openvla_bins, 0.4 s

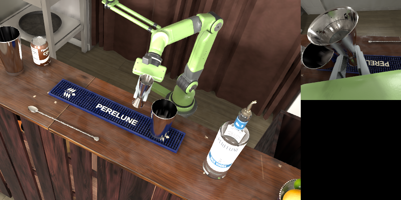R -38 0 1079, -31 94 -12, -95 -32 -5, 24. Camera 952, 13 -66 -74

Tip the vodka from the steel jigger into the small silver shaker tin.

141 126 118 130 122 125 24
